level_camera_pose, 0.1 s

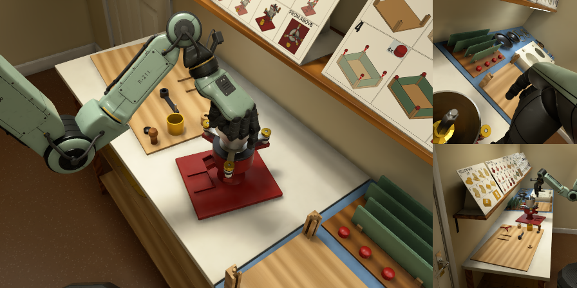R 58 618 647, 1 100 1, 77 0 -63, 62, tips 20 0 149, 20 109 150, 8 52 90, -13 49 79. Base. Camera 885, 2 71 70, 100 -3 0
R514655412501600501577500437062t500500500i500500500m500500500r500500500 B500500500

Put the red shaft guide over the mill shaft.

R515646420503600504581500441052t500509500i500495500r500500499
